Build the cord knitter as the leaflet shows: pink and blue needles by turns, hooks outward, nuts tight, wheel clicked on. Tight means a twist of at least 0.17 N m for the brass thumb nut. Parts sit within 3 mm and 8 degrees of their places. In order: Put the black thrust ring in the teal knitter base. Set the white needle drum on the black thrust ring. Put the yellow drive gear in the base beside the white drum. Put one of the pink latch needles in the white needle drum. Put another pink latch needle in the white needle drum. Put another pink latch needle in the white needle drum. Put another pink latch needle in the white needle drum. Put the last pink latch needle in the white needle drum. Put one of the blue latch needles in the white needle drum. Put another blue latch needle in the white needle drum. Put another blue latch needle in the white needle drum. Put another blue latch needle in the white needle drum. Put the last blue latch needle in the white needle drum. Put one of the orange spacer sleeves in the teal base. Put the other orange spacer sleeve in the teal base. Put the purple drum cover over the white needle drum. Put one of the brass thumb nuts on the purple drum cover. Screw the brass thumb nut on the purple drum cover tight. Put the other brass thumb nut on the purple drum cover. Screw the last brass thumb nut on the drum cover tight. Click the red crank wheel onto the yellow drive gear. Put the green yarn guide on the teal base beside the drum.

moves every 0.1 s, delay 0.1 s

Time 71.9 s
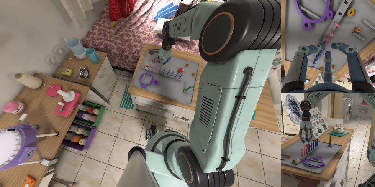C569 R530642366501600500536499593020t500482646i515509646m485509646e540533293

R478513509500498501500
R491515504
R498510501
hold
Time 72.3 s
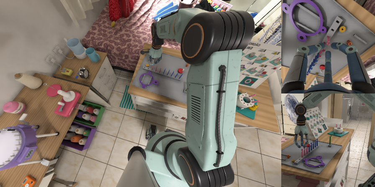C569 R518647370501600500533500594020t500482646i515509646m485509646e535540298

hold
hold
R501505499
R501511498
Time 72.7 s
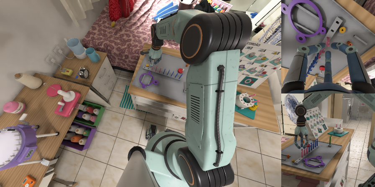C569 R518648371500600500533500594020t500482646i515509646m485509646e535540298

R501519499500499500500
R500524500
R500521500
R500514500
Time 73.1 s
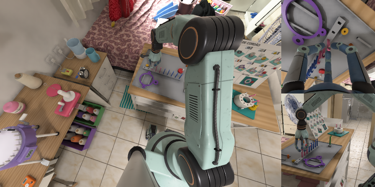C569 R518655370500600500533500595020t500482646i515509646m485509646e534543300

hold
R500502500
Rt500504500i496498500m504498500
hold
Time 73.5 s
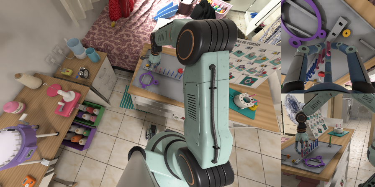C569 R518659370500600500533500595020t500482646i515509646m485509646e534545302

Ri496498500m504498500
Rt500504500i496498500m504498500
Ri496498500m504498500
Rt500504500i496498500m504497500
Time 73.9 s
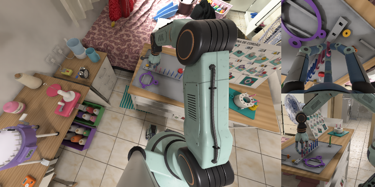C569 R518659370500600500533500595010t500486646i511507646m489507646e534545302

Rt500504501i496497500m504497500
Rt500499500i499499499m501499499
Rt500502498i494497496m506497496
Rt500503497
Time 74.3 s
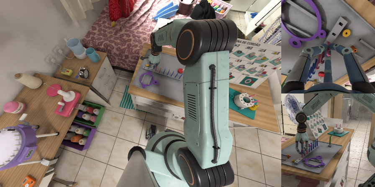C569 R518659370500600500533500595005t500489647i509505648m491505648e534545302

R500499500m506498497
R500494500
R500487500
R500479500
